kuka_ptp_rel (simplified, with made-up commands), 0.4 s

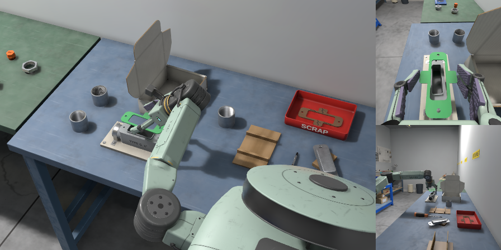R joints -103 107 86 94 119 85 -82, 546 599 120, 3 72 -69, 100 -4 1, 81. Torso joints 589. Base. Camera -361 -51 1249, 60 33 -72, 44 -90 -5

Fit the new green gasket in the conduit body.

PTP_REL {A1 1.02, A2 -0.29, A3 0.96, A4 -2.08, A5 0.57, A6 0.67, A7 -0.97}
GRIP(74.4)
